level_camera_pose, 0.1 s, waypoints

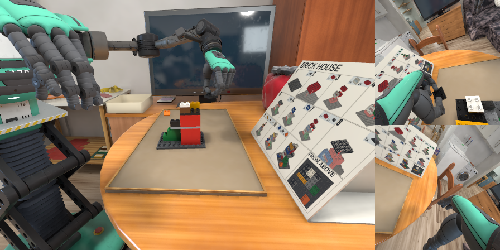R -182 48 273, 0 100 0, 91 0 -42, 96, tips 15 -12 123, 21 106 124, 4 107 126, -13 107 122, -28 104 102. L 69 113 556, -13 99 -7, -40 1 92, 7, tips 18 -30 107, 18 -62 108, 7 -44 67, -10 -41 60, -22 -40 54. Base. Camera 287, -1 34 94, 100 3 0
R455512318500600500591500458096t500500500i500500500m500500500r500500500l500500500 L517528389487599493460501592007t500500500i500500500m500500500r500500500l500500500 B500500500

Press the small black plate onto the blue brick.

L513528398489599488429501570000t500496497i501506497m500499497r500499497l500499498
